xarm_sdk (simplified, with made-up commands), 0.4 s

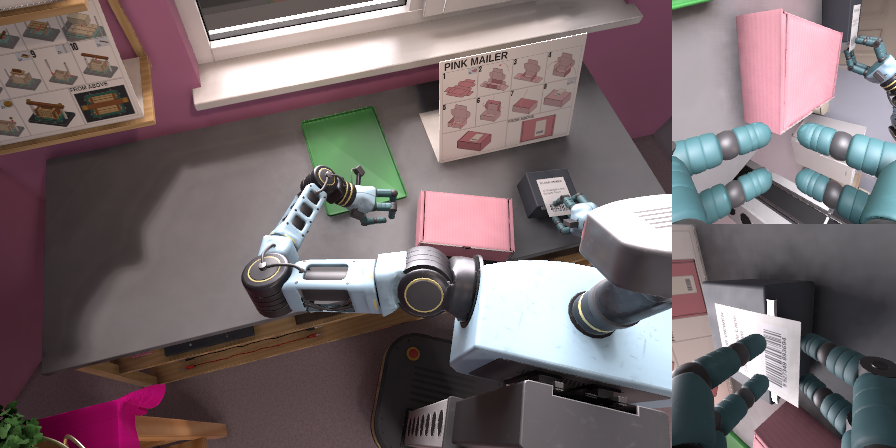R 478 -136 862, 61 22 -76, -72 -27 -65, 24, tips 19 -21 131, 19 20 131, -19 20 131, -19 -20 131. L 341 305 915, 12 -82 -56, 7 -56 83, 15, tips 19 16 109, 19 -16 109, -19 -16 109, -19 16 109. Base. Camera -185 318 1956, 41 10 -91, 23 -97 -1
right.set_servo_cartesian([477.7, -136.4, 862.1, -139.8, -0.2, -69.6])
right.set_gripper_position(186)
right.move_thumb(18.6, -20.7, 130.8)
right.move_index(18.6, 19.9, 130.6)
right.move_middle(-18.6, 20.1, 131.2)
right.move_ring(-18.6, -20.5, 131.2)
left.set_servo_cartesian([341.3, 304.7, 915.3, 124.3, -0.4, 8.1])
left.set_gripper_position(117)
left.move_thumb(18.6, 15.8, 108.9)
left.move_index(18.6, -15.8, 108.9)
left.move_middle(-18.6, -15.9, 109.0)
left.move_ring(-18.6, 16.1, 108.8)
base.move(0.0, 0.0, 0.0)

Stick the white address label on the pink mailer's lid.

right.set_servo_cartesian([477.8, -136.4, 862.1, -139.8, -0.2, -69.6])
right.set_gripper_position(63)
right.move_thumb(18.7, -11.6, 131.5)
right.move_index(18.6, 11.3, 131.3)
right.move_middle(-18.6, 11.6, 131.3)
right.move_ring(-18.6, -12.0, 131.2)
left.set_servo_cartesian([341.4, 304.8, 915.2, 124.3, -0.4, 8.1])
left.set_gripper_position(114)
left.move_thumb(18.6, 15.9, 108.8)
left.move_index(18.6, -15.7, 109.0)
left.move_ring(-18.6, 16.2, 108.7)
base.move(-0.1, 0.1, 0.0)
